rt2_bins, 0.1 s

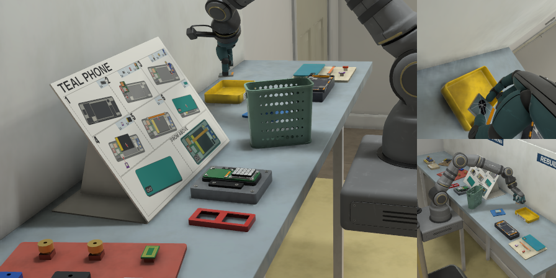R 523 -240 75, -1 0 -100, 26 -97 -1, 15, tips 14 20 91, 14 58 92, 5 37 53. Base. Camera 14 1137 440, 36 -87 -34, -93 -36 -7

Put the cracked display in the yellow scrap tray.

0 132 114 122 128 127 129 255 128 128 128 128 128 128 128 128 128 128 128 128
